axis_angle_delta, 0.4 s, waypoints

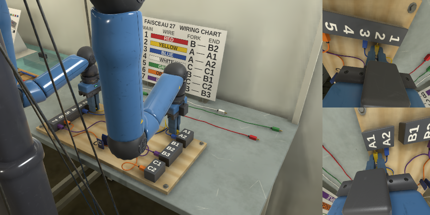R 385 -174 895, 0 0 -100, -100 0 0, 11. L 339 179 894, 0 0 -100, 100 0 0, 11. Base. Camera -378 -611 1534, 71 46 -53, 54 -84 0

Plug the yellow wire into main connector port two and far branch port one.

right position: 0.0 -0.9 0.0; gripper: 0.0
left position: 0.0 0.9 0.1; gripper: 0.0
base: 0.0 0.0 0.0
